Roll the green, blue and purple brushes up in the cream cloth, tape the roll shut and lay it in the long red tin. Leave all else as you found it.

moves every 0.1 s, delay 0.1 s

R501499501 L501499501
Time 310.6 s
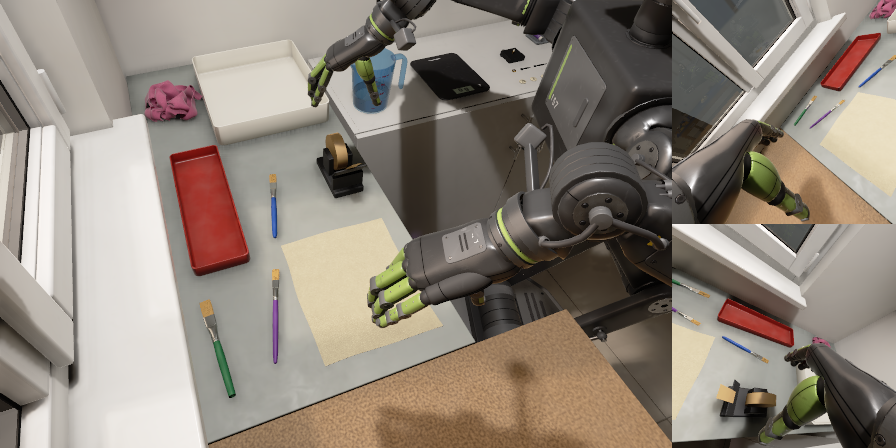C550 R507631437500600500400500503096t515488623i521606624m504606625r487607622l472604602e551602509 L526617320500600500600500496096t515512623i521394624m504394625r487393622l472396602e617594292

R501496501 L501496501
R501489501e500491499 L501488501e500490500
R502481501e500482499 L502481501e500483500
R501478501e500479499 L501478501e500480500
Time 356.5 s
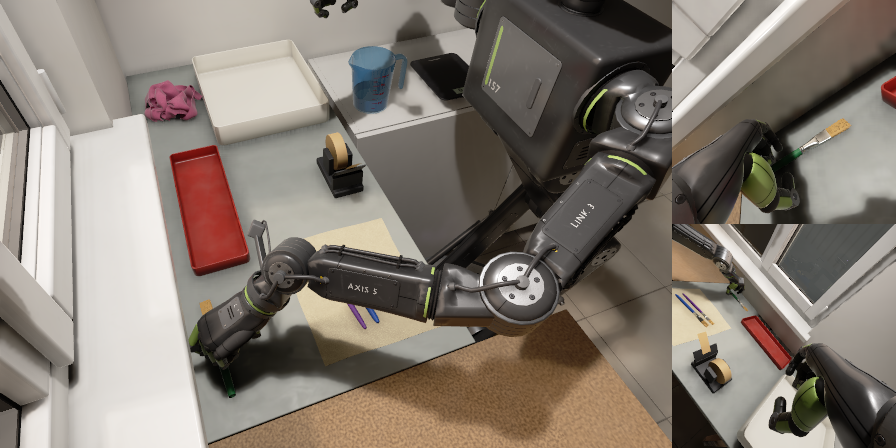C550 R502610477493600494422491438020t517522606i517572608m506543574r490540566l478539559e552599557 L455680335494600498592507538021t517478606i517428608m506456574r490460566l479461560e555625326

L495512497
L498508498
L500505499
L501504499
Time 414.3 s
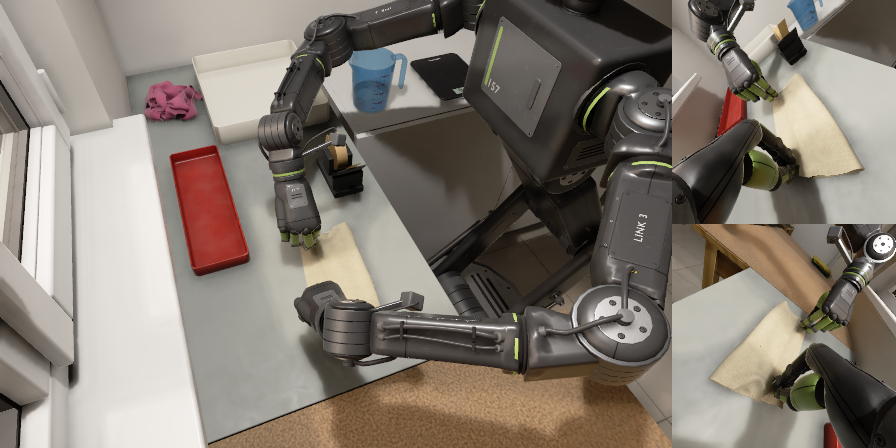C550 R488680390500600501528501404000t515541625i524546624m508547625r490540561l479540555e500626484 L498680344500600501534501406000t515462625i524451625m506450625r490459558l478459552e576616308

R503492502l500500498 L504491502r500499499
R502495502r500501497l500501498e498495500
Rt500502500i500504501m498503500r499501500l500500501 Le499496500
Rr500501504l500499503
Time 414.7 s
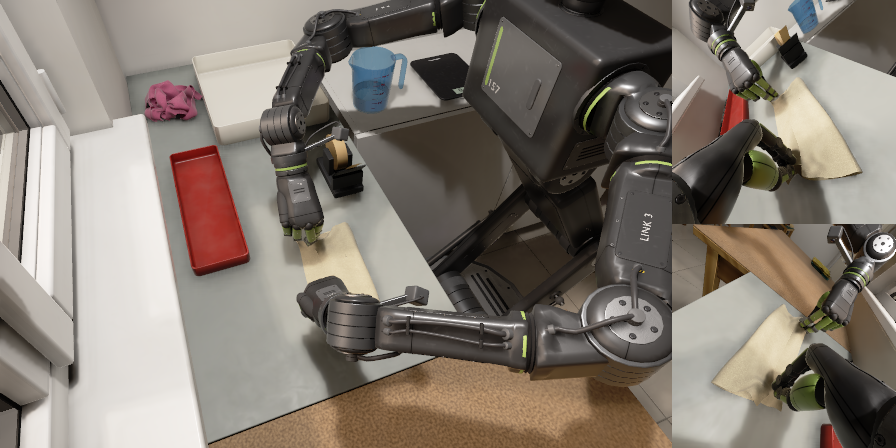C550 R489677391499600501528501404000t515541625i524546624m508547626r490541558l479541553e500624485 L499677344499600501534501406000t515462625i524451625m506450625r490458556l478458551e577615307

Rm499503500r500500506l500499505
hold
Rt501503499r500499503l501500503
hold
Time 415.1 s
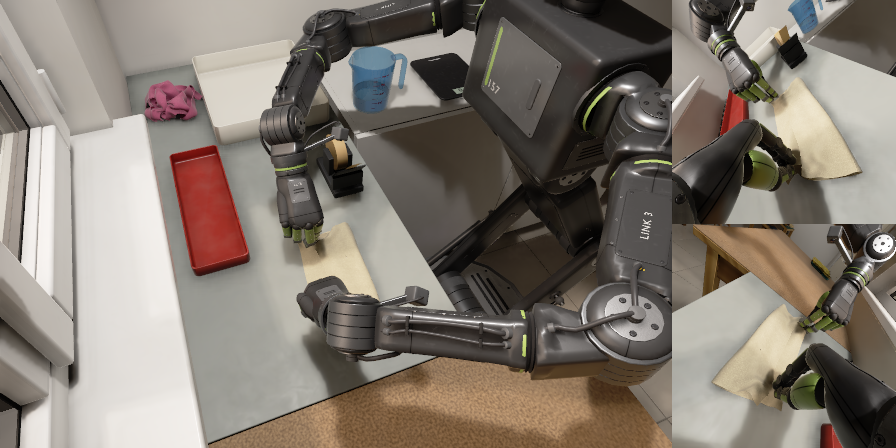C550 R489677391500600501528501404000t514541625i523548625m507551626r490541564l479539558e500624485 L499677344499600501534501406000t515462625i524451625m506450625r490458556l478458551e577614307

Rm500499499r500500501
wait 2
Rt500503499
hold
Rt500503498i501502500
hold
Rr500500499l500500499
Rt501504499m500499500
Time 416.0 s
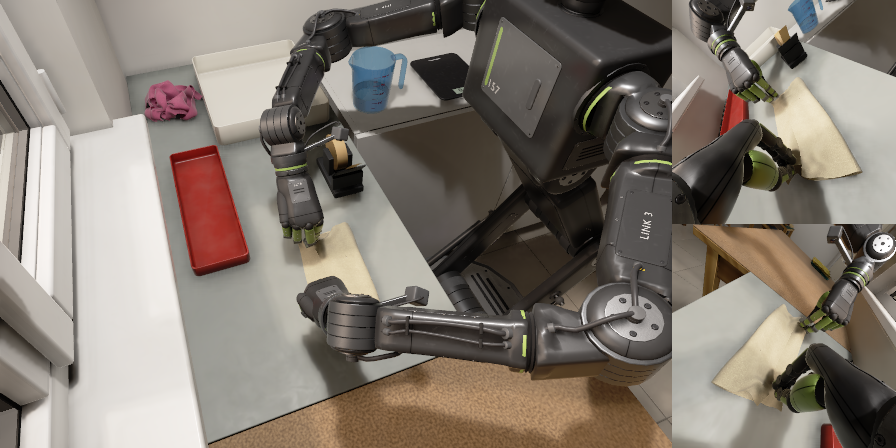C550 R489677391500600501528501404000t514541624i523548625m507550625r490540565l479539558e500624485 L499677344499600501534501406000t515462625i524451625m506450625r490458556l478458551e577614307

Rt501505498r500500498l500500498
Rr500500498
Rt500504499
Rt500505499l500500499
Rt500504499
R500499500t500497500i502509502m500506501l501500500
R499499499t500486500i502519502m500514501r500500502l500500502
R499498499t500479500i502523502m500520501
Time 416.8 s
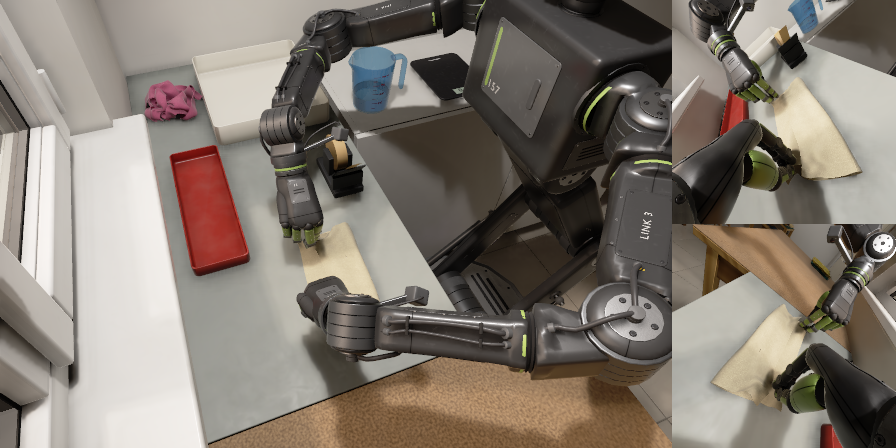C550 R489677390500600501528501404000t514540624i524550626m507553626r490540562l479540556e500624485 L499677344500600501534501406000t515462625i524451625m506450625r490458556l478458551e577614307

R499498499499500500500i501519500m500517500
Rt500490500i499512499r500500502l500500502
R500499500i499504499
R500499500t501500500i499501499
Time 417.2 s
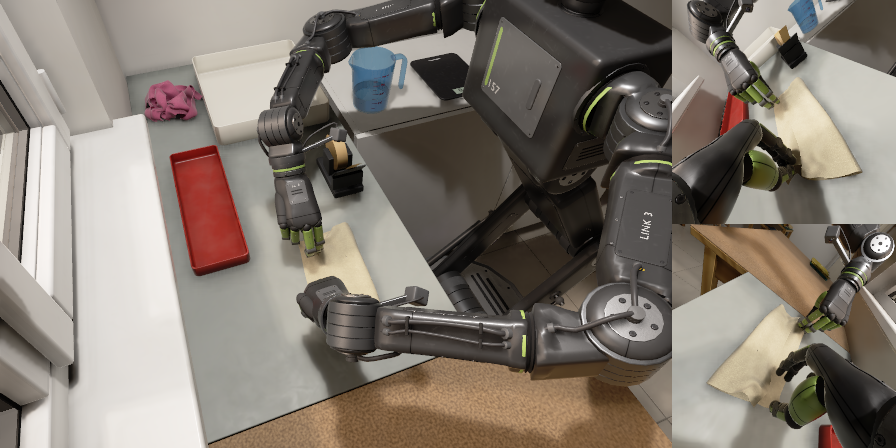C550 R489677389500600500528500404037t514520624i525573626m507572626r490540565l478539559e500624484 L499677344500600501534501406000t515462625i524451625m506450625r490458556l478458551e577614307

hold
Rt501501500i499499499
hold
R500500501
R500505498499500500500
R500510496498500499500
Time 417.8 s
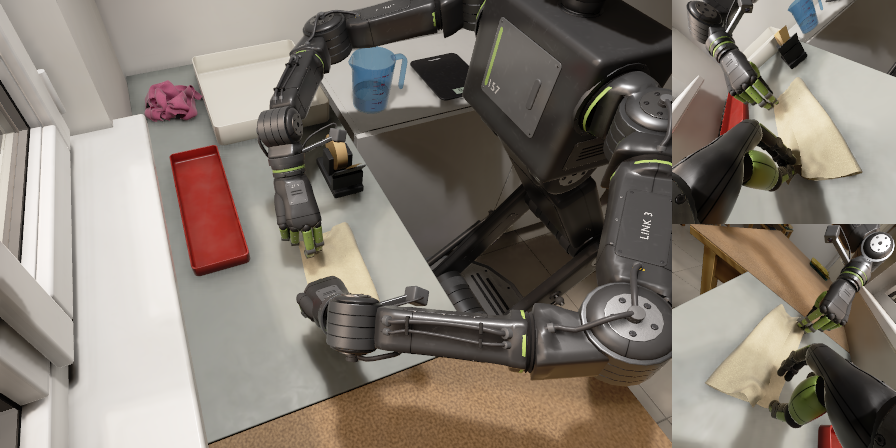C550 R488677389500600500528500404036t515521624i524572625m507572626r490540566l478539560e500624484 L499677344500600501534501406000t515462625i524451625m506450625r490458556l478458551e577614307

R500510497
R500507499
R501506501
R501505501
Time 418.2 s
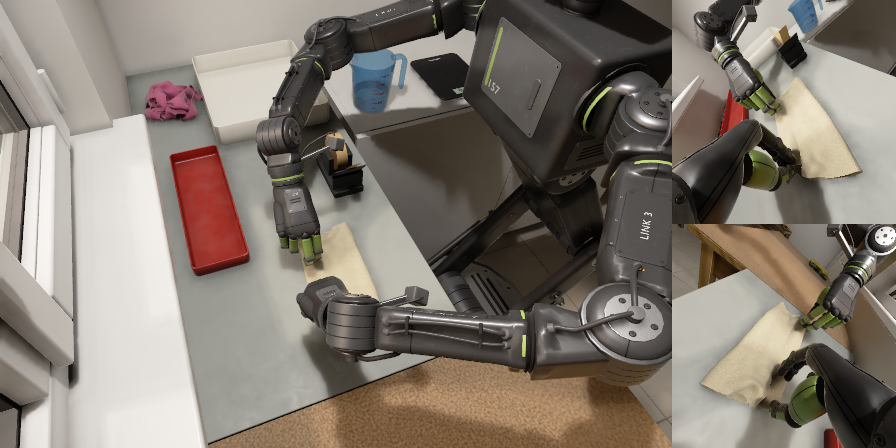C550 R488681387501600499528499404036t515521624i524572625m507572626r490540566l478539560e500627482 L499677344500600501534501406000t515462625i524451625m506450625r490458556l478458551e577614307

hold
R501501502
hold
Rt500501500
Rt500505500i500496500m500494499
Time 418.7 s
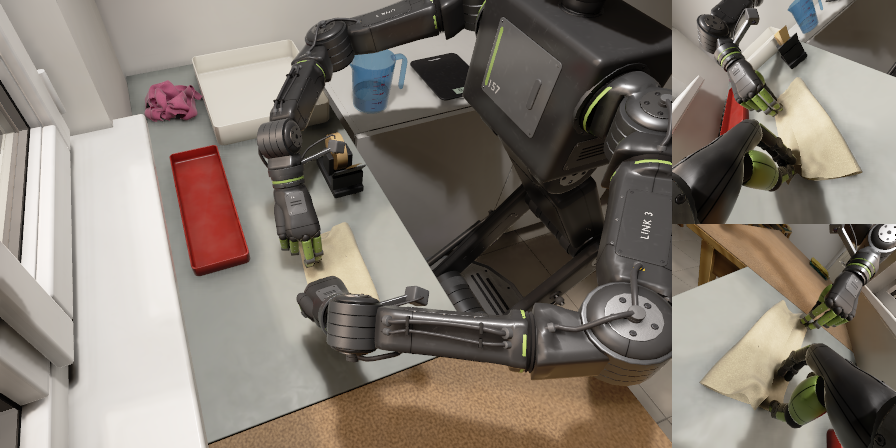C550 R488682387501600499528499404036t515521624i524572625m507572626r490540566l478539560e501628482 L499677344500600501534501406000t515462625i524451625m506450625r490458556l478458551e577614307

hold
Ri500496500m500494500
R501502501t500505500i500496500m500495500
Rt500505500i500496500m500495500
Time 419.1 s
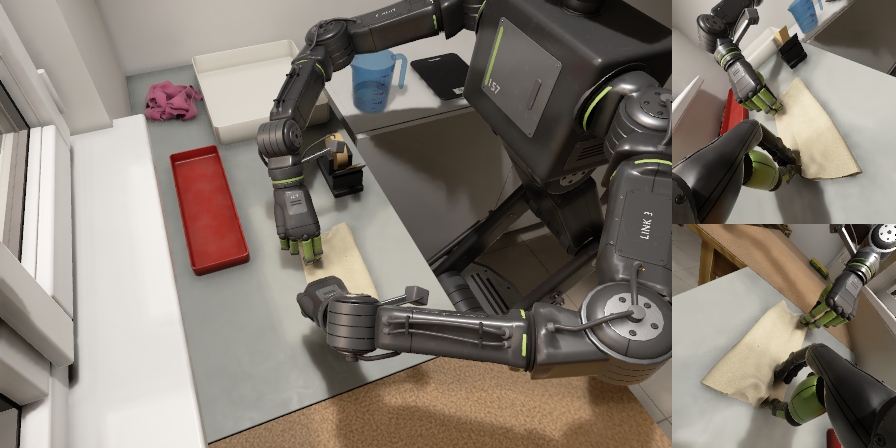C550 R488682388500600499528499404028t515524624i523568625m507566625r490540566l478539560e501628482 L499677345500600501534501406000t515462625i524451625m506450625r490458556l478458551e577614307

Rt500505500i500496500m500495500
Rt500506500i500496500m500495500
Rt500506499i500496500m500495500
R501502501t500507499i500496500m500495500
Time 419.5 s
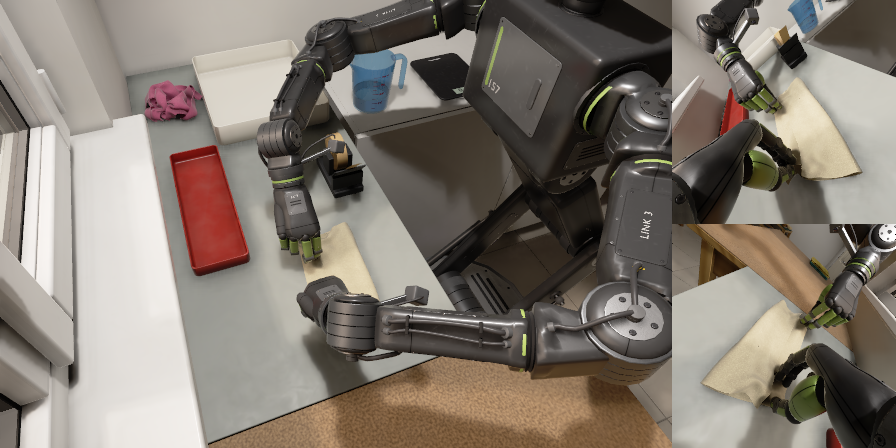C550 R488682388500600499528499404020t515527625i524563625m507560625r490540566l478539560e501628482 L499677345500600501534501406000t515462625i524451625m506450625r490458556l478458551e577614307

Rt500507499i500496500m500495500
Rt500505500i500496500m500495500
Rt500504500i500496500m500495500
Rt500504500i500496500m500495500
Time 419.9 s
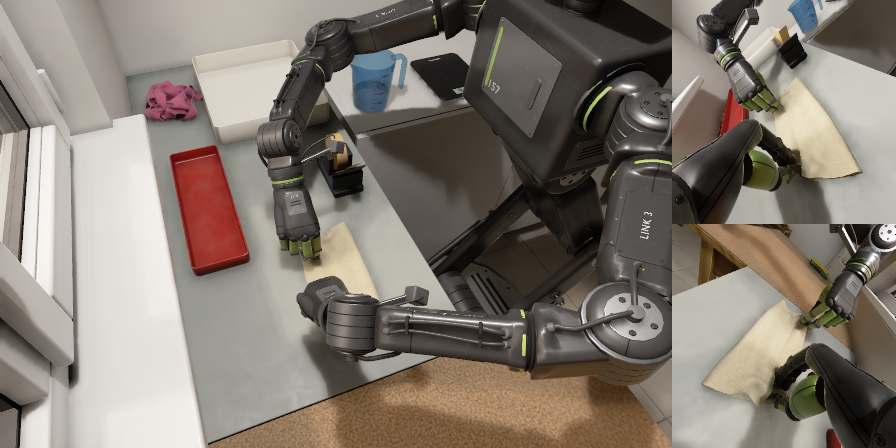C550 R488682387500600499528499404009t515532624i524558625m507554625r490540566l478539560e501628482 L499677344500600501534501406000t515462625i524451625m506450625r490458556l478458551e577614307

Rt500505500i500495500m500494500
Rt500505500i500495500m500495500
Rt500506500i500495500
Rt500507499i500495499
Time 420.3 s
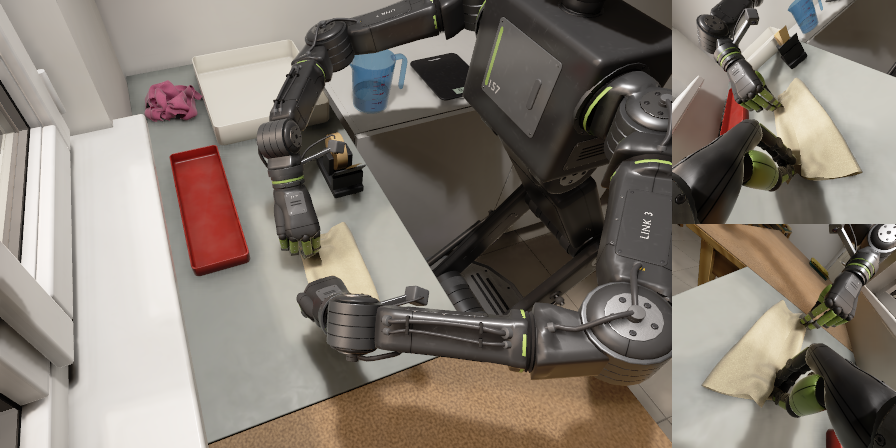C550 R488682387500600498528498404001t515535625i524552625m507549626r490540566l478539560e501628482 L499677344499600501534501406000t515462625i524451625m506450625r490458556l478458551e577614307

Rt500503499i500495499m499499499
Rt501509498i499497499m499495498
Rt501515495i498495498m499492496r500500498l501500498
R501502502t502522492i497493496m499489494r500500497
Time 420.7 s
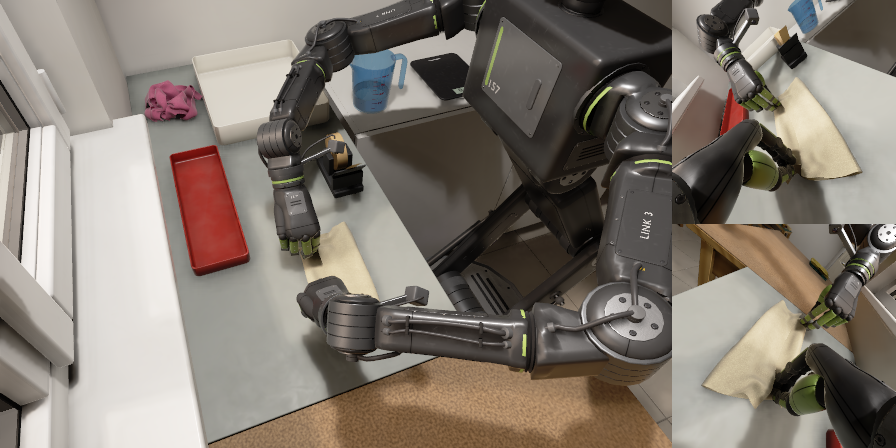C550 R488682387500600498528498404000t515536625i524550625m507549626r490540566l478539560e501628482 L499677344499600501534501406000t515462625i524451625m506450625r490458556l478458551e577614307

Rl501500497
Rr500500497
Rr500500497l500500498
Ri498492497l500500498
Rr499500497l500500498
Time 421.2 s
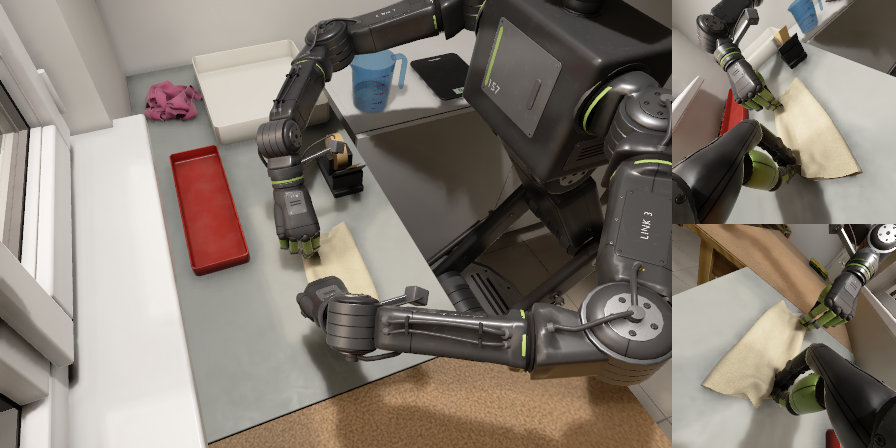C550 R488682387500600498528498404000t515537625i523550625m508549626r491540561l479540556e501628482 L499677344500600501534501406000t515462625i524451625m506450625r490458556l478458551e577614307

R502502501l500501498
Rr500501497l500501498
Rl500501498
Rr500501498l500501498
Rl500501498
R502502501r499501499
hold
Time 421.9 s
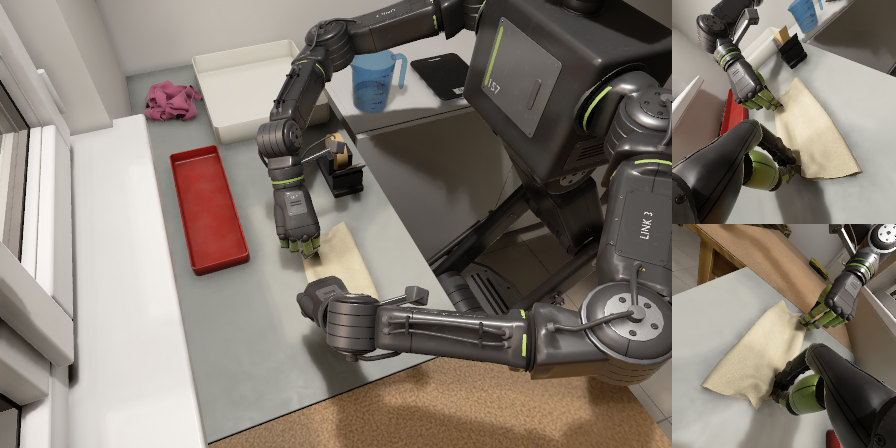C550 R488682387500600498528498404000t515537625i523549625m508549626r490541557l478541552e501628482 L499677344500600501534501406000t515462625i524451625m506450625r490458556l478458551e577614307

Rr500502499
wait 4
R502501501
R502500501
R502497501
R502493501
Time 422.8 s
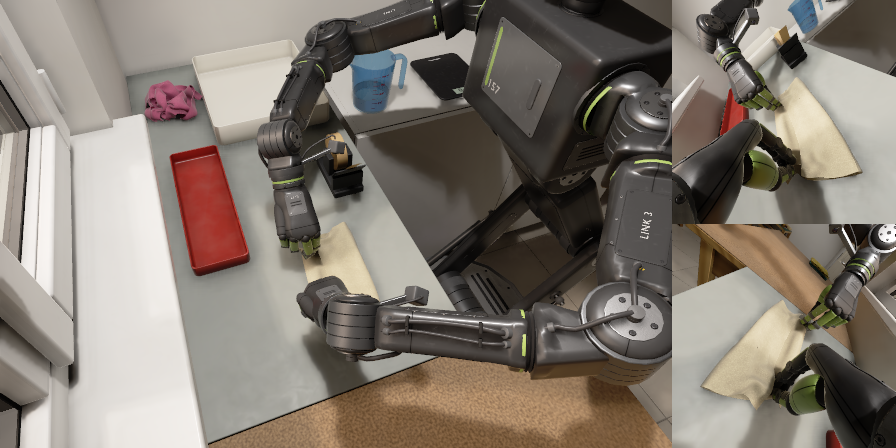C550 R488682387500600499528498404000t515537625i523549625m508549626r490543556l478542551e501628482 L499677344500600501534501406000t515462625i524451625m506450625r490458556l478458551e577614307

R502490502
R503489502
R504489502
R504491502
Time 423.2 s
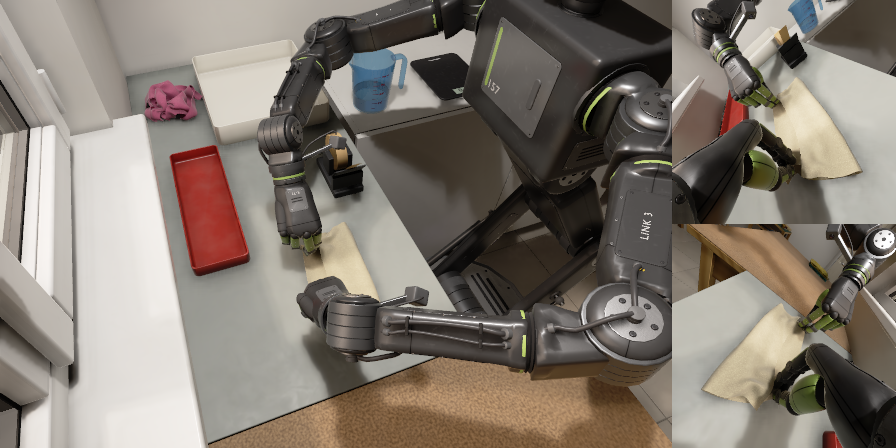C550 R489679387501600499528499404000t515537625i523549625m508549626r490543556l478542551e500626482 L499677344500600501534501406000t515462625i524451625m506450625r490458556l478458551e577614307

hold
R501498502
hold
hold
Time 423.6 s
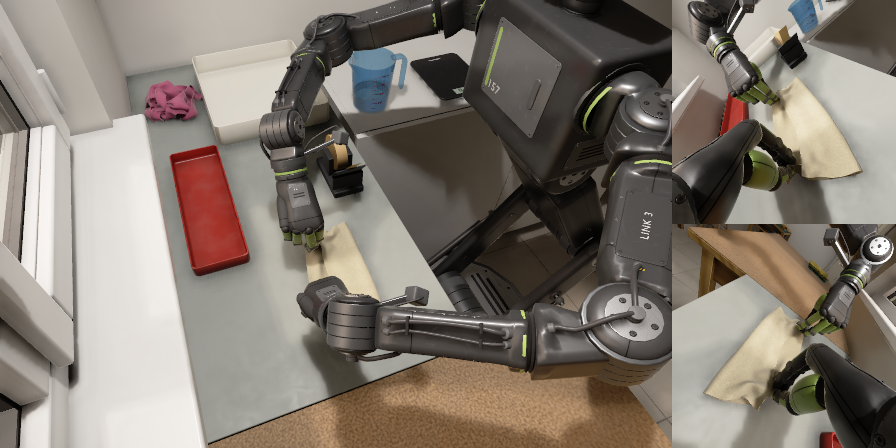C550 R490677387501600499528499404000t515537625i523549625m508549626r490543556l478542551e500626483 L499677344500600501534501406000t515462625i524451625m506450625r490458556l478458551e577614307

hold
hold
R504496502499500504500 L504496502499500503500
R508494504498500507500 L508494504497500507500
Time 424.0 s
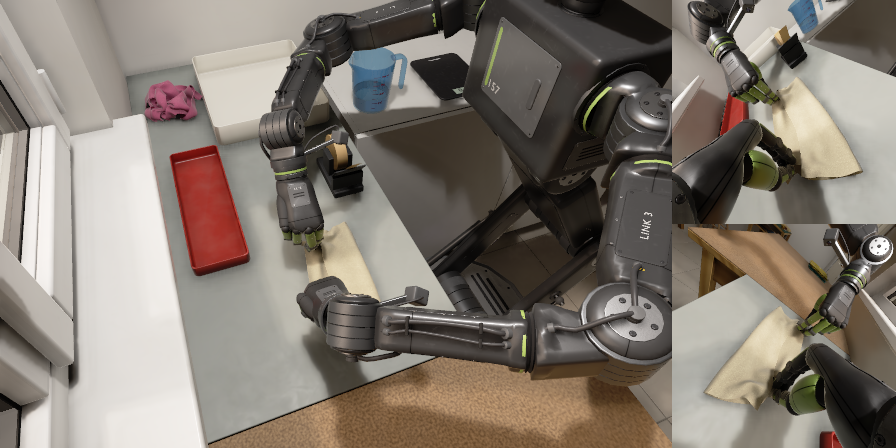C550 R490677387501600499528499404000t515537625i523549625m508549626r490543556l478542551e500626483 L499677344500600501534501406000t515462625i524451625m506450625r490458556l478458551e577614307

R512492505497500509500 L511492505497499509500
R513492505497500509500e499492512 L512492505497500509500
R512492505497500509500 L511492504496500508500
R511493505498500509500 L510493504496500508500
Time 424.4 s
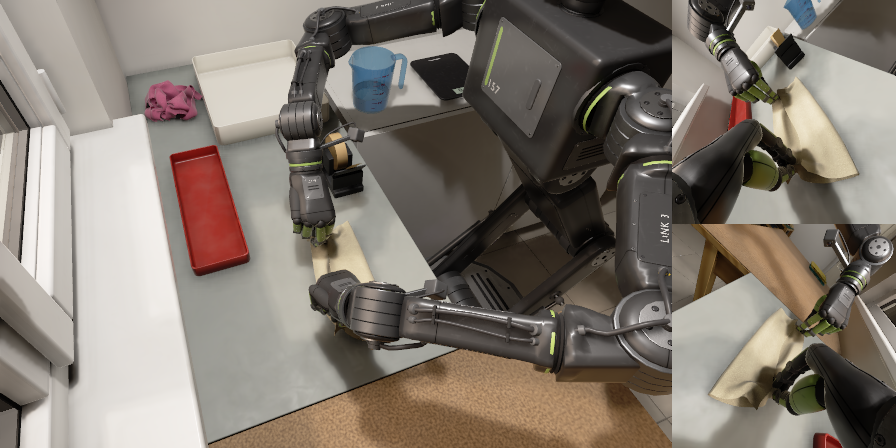C550 R493674389489599495528499404000t515537625i523549625m508549626r490543556l478542551e500623488 L503675346488599497534501406000t515462625i524451625m506450625r490458556l478458551e585612303

R510495505498500509500 L510495504497500509500
R510496505497500509500 L511496504497500509500
R511498505497500509500 L511497504497500508500
R511499505497500508500 L511498504497500508500
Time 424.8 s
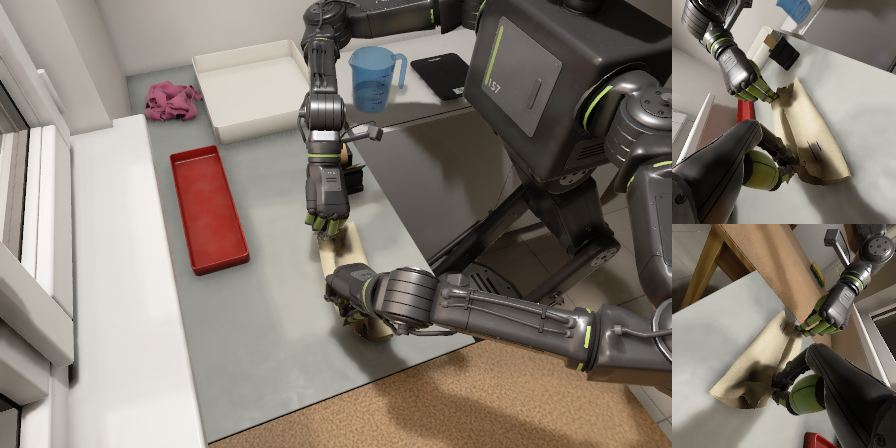C550 R497672390475597492528499404000t515537625i523549625m508549626r490543556l478542551e500622492 L506673347475597492534501406000t515462625i524451625m506450625r490458556l478458551e593611301

R510499505497500508500 L511499504497500508500
R509498505497500508500 L510499504497500508500
R510499505498500508500 L510499504497500508500
R510499504498500509500 L510499504497500509500
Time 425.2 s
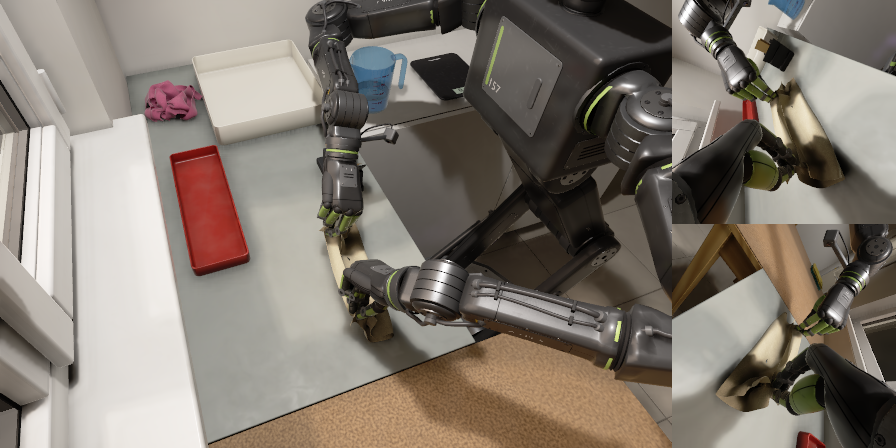C550 R501672391464592487528498404000t515537625i523549625m508549626r490543556l478542551e501624495 L510672348464592488534501406000t515462625i524451625m506450625r490458556l478458551e600610299

R510499504497500509500 L510499504497500509500
R509500504497500508500e502506504 L510499504498500508500
R508501504497500507500 L508501504498500507500
R507502504498500507500 L507502503497500507500
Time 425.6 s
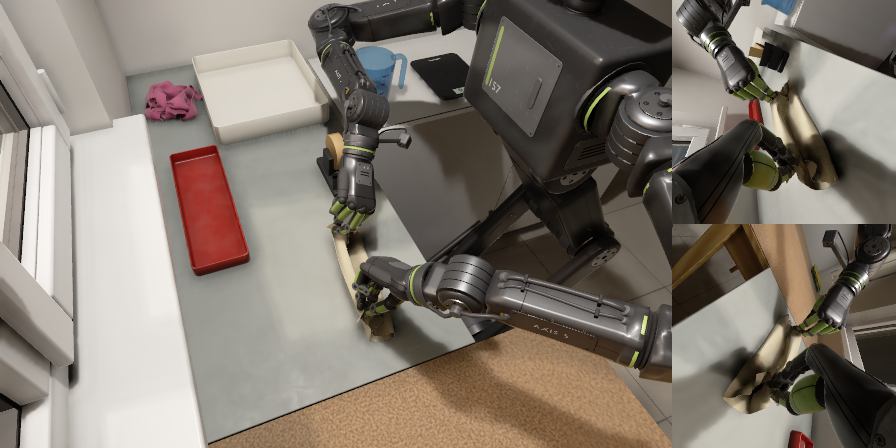C550 R505672393452586484529498404000t515537625i523549625m508549626r490543556l478542551e502627497 L514672349452586484534502406000t515462625i524451625m506450625r490458556l478458551e607610298

R506503504498500507500 L506503503497500507500
R505504503498500507500 L505504503498500506500
R505504503498500506500 L505504503498500506500
R506504502498500506500 L505503502498500506500
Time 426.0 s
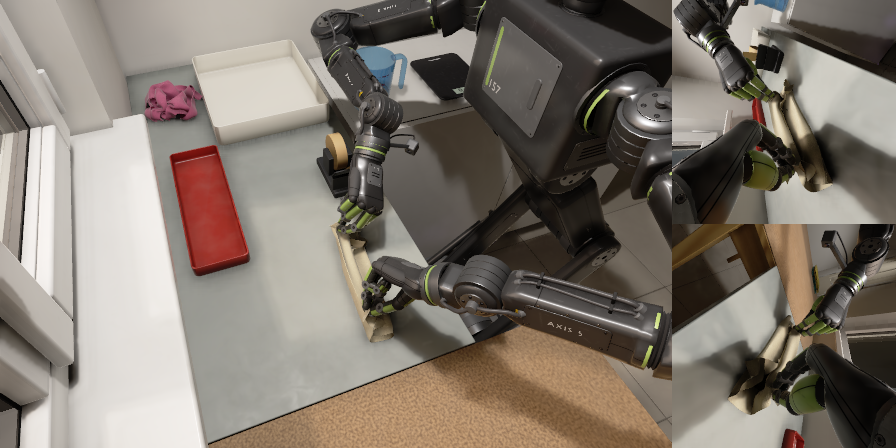C550 R507673394444580481529498404000t515537625i523549625m508549626r490543556l478542551e504631498 L516673350444581481534502406000t515462625i524451625m506450625r490458556l478458551e611611298

R506504503498501507500 L505503503498500507500
R505504503497501507500 L505504503498500507500
R505504503498500506500 L505504502498499506500
R504503503498500505500 L505502502498500505500
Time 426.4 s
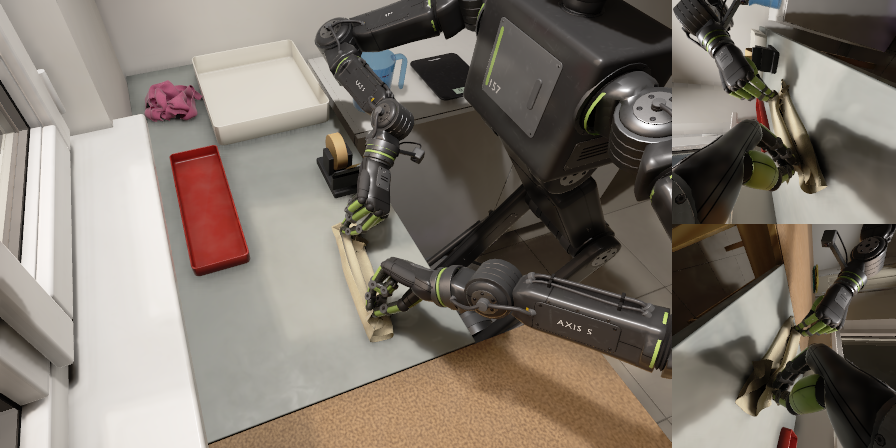C550 R509675394436574479528498404000t516537625i523549625m508549626r490543556l478542551e506636498 L518675350436574479533503406000t515462625i524451625m506450625r490458556l478458551e615613299

R502501502 L503501502
hold
hold
hold
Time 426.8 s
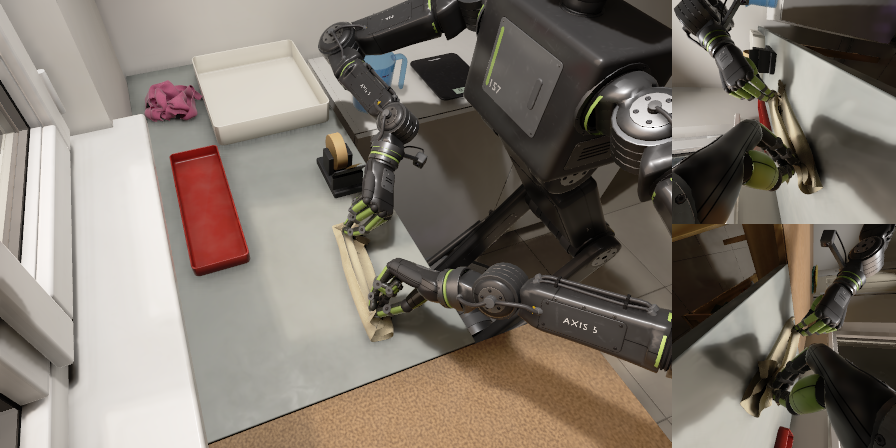C550 R510676394433571478529497404000t516537625i523549625m508549626r490543556l478542551e508639499 L519676350433571478533503406000t515462624i524451625m506450625r490458556l478458551e617614299

R501499501
Rt501520492i498493497 Lt502481493i497509497
R502499501t501512495i499499499m498497497r500499502l500499501 L502499502t501489496i498502499m500501498r500500501l500501501
R503499502t500498498i501513501m499510499r500499504l500499503 L503499502t500504499i501489501m500489500r500502506l500501503
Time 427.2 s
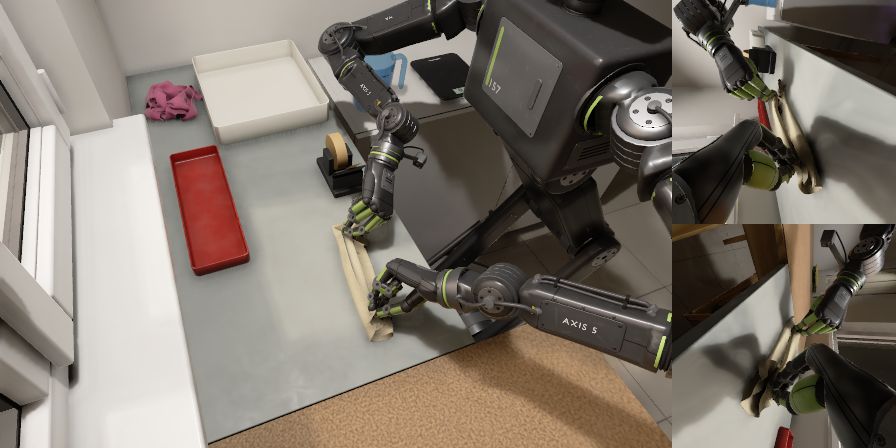C550 R510676394433571478529497404000t516537625i523549625m508549626r490543556l478542551e508639499 L519676350433571478533502406000t515462624i525451625m506450625r490458556l478458551e616614299

R503499502t500488500i502522502m499520500r500497507l501497506 L503499502t500514500i501481501m500482500r500502505l501503506
R504499502t499484501i500518501m499519500r500498508l501498507 L504499502t500517500i500481500m500480500r500501508l501502507
R504498503t499487501i500511499m499514500 L505498503m500488500
R506497503t500495500i499503499m499505500r500500502 L506496503t500505500r500500503
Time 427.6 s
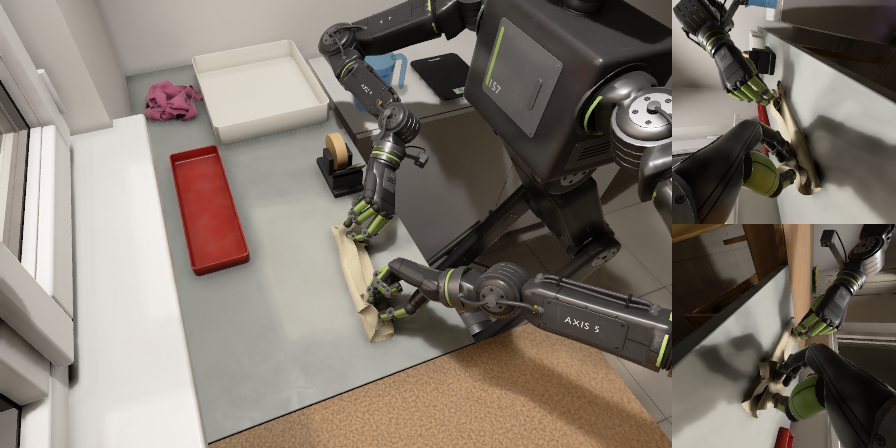C550 R511676395433571478529497404023t515528624i524568626m507565625r490540563l479539557e508639499 L520676351433571478533502406022t515472624i525435626m506434625r490460562l479461557e617614299

R509495504r500500501 L509494504r500500501
R512492505500500499500 L511492505500500499500
R508489504502500494500 L508489504502499494500
R502488502504500489500 L502488501503499489500
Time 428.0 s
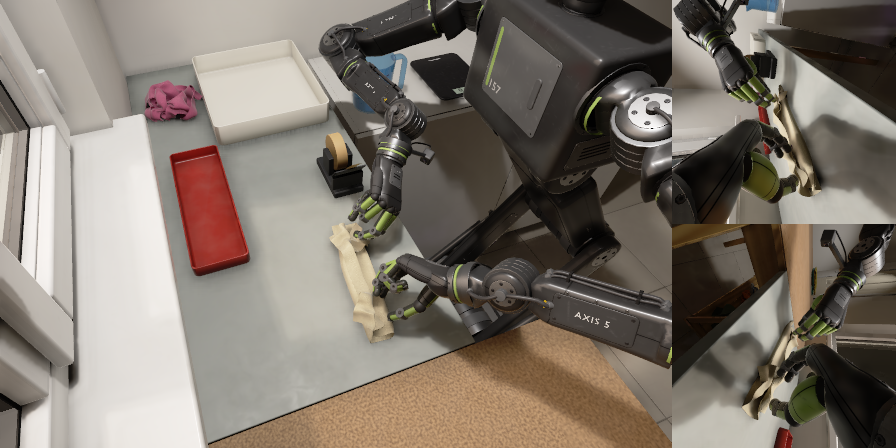C550 R514674396433571478529497404032t515523624i524571625m506571625r490540566l479539559e508639499 L523674352434571478533502406032t515477624i524430626m506429625r490460566l479461559e620613299

R498487500505500486500 L498487501505500486500
R495487499505499484500e488473497 L496488500506501484500e484490499
R490490498505499483500 L491490498506501483500
R485493497506500483500 L485493497505500483500
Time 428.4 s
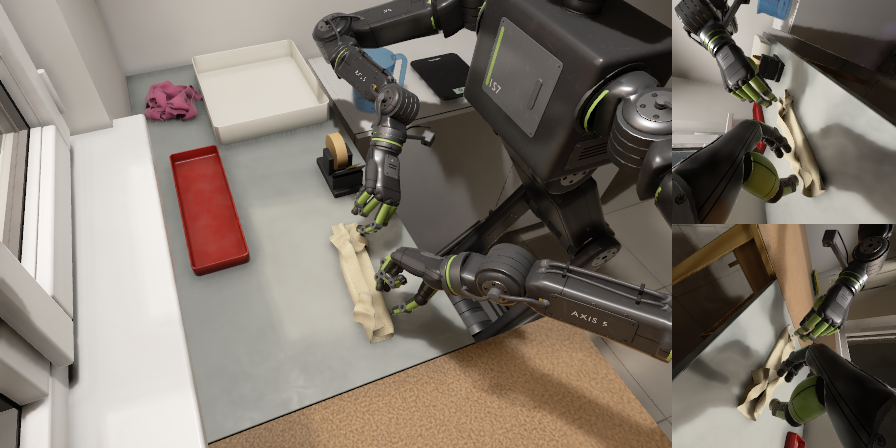C550 R514670396449584483529498404032t515523624i523571625m506570625r490540566l479539559e504631498 L524670352449584483534502406032t515477624i524430626m506429625r490460566l479461559e616609298

R479497495506500483500 L481496495505500483500
R475499493505500483500 L477498493506500483500
R474500493505500483500 L475500493506500483500
R474500493505500483500 L475500493506500484500
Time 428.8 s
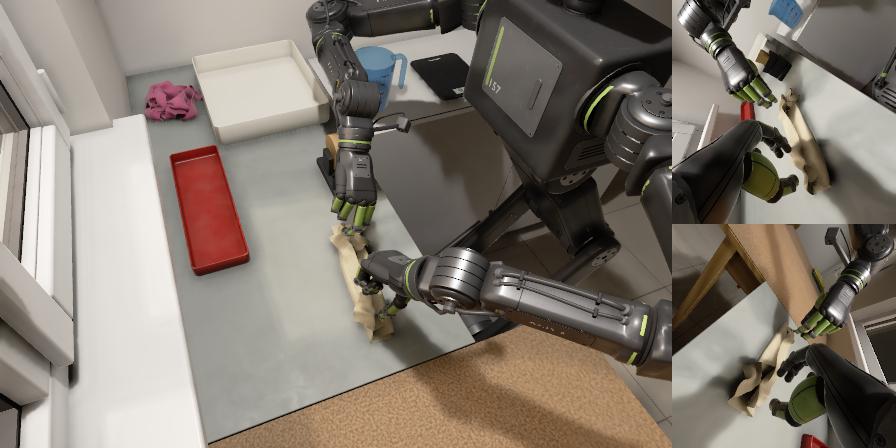C550 R506669394471595491528499404032t515523624i523571625m506570625r490540566l479539559e500622496 L516669349472595490534501406032t515477624i524430626m506429625r490460566l479461559e602609299

R477500494505500484500 L478500494505499485500
R481500495504500487500 L482500495504499487500
R486500497503500490500 L487500496503500491500
R491500499502500493500 L491499497502500494500
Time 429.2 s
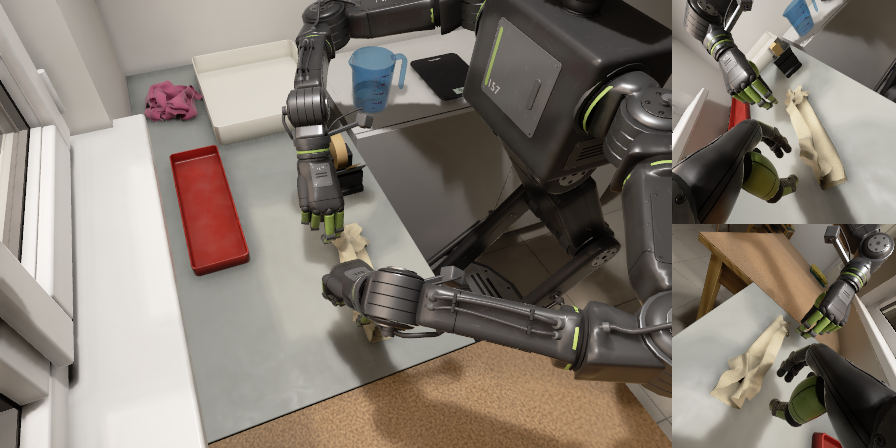C550 R496669391494600498528500404032t515523624i523571625m506570625r490540566l479539559e499621489 L507670346494600498535500406032t515477624i524430626m506429625r490460566l479461559e586610302

R496499500 L496499499
hold
hold
R501499502500500500500
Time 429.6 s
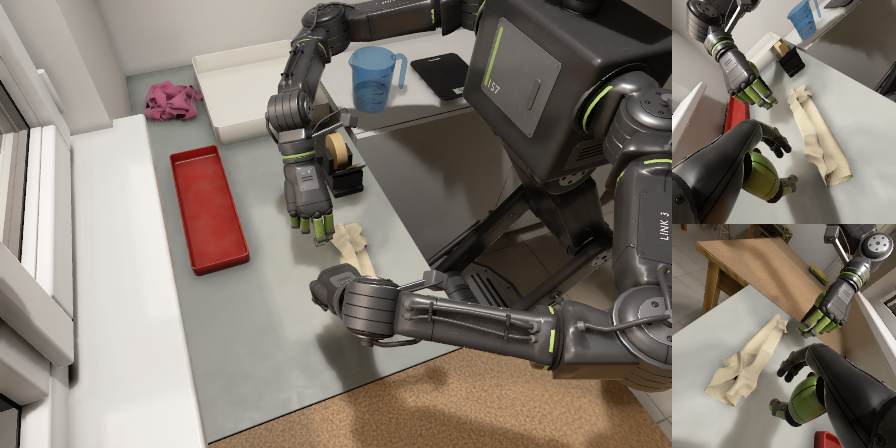C550 R493670390500600500528500404032t515523624i523571625m506570625r490540566l479539559e499621486 L505670345500600500534500406032t515477624i524430626m506429625r490460566l479461559e582611304

hold
R503503498 L501500507e497498501
R509508493 L502501518e494497502
R511512492 L503506523
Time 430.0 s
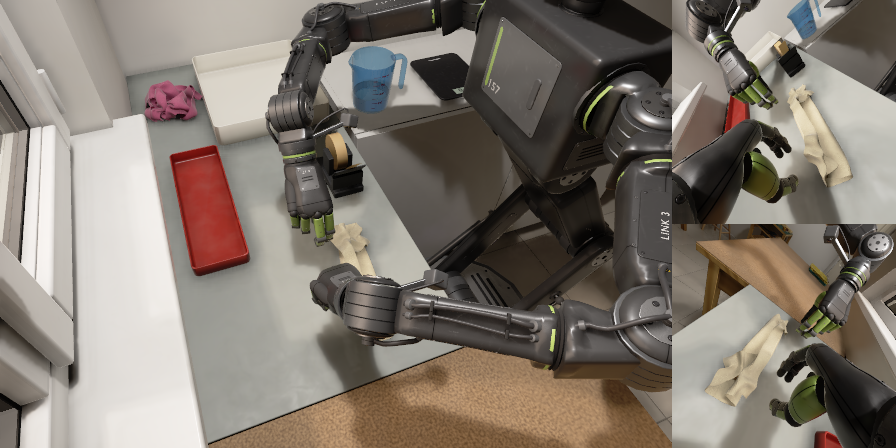C550 R494670390500600500528500404032t515523624i523571625m506570625r490540566l479539559e499622486 L505670346500600500535500406032t515477624i524430626m506429625r490460566l479461559e582611304

R508515496 L503513519
R505513500 L503517511
R505509502e501503501 L504515506
R508505503e500500502 L506510504
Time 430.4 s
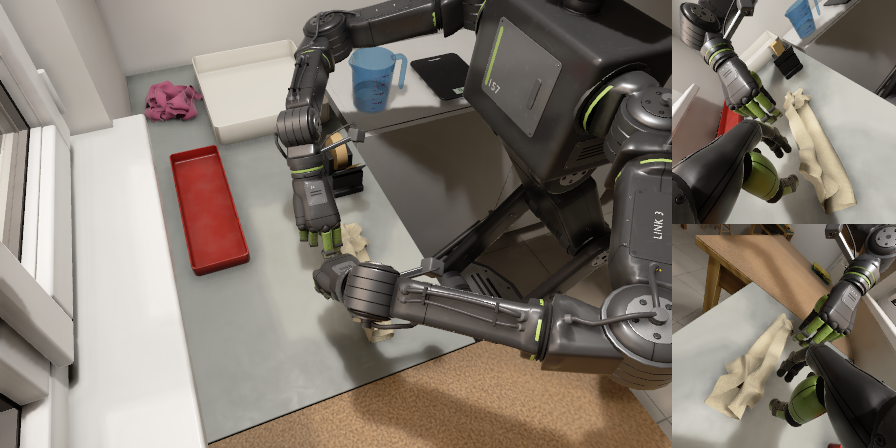C550 R497676387500600500528500404032t515523624i523571625m506570625r490540566l479539559e500625484 L506675353500600500535500406032t515477624i524430626m506429625r490460566l479461559e580612305

R509500504 L508504504
R509497504 L509498504
R509495504 L510494503
R511494504 L510493504
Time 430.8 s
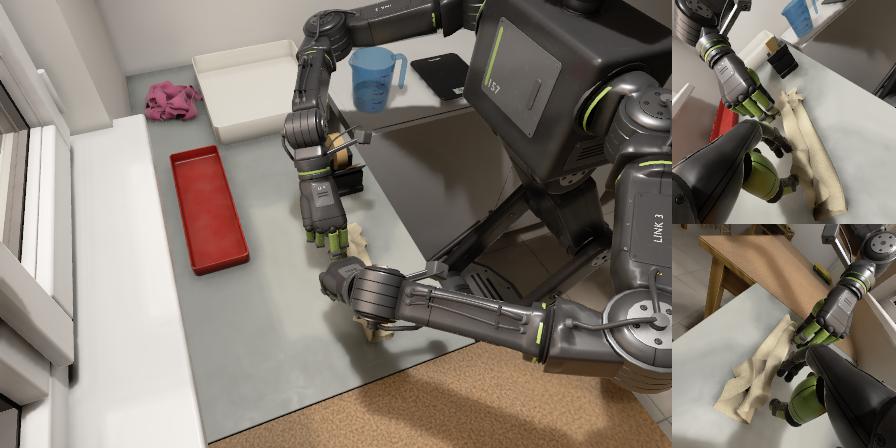C550 R500677388500600500528500404032t515523624i523571625m506570625r490540566l479539559e500624486 L509678355500600500535500406032t515477624i524430626m506429625r490460566l479461559e582613304

R511494505 L511493505
R512496505 L512494505
R512498505 L513496505
R513500505 L514500505500500499500
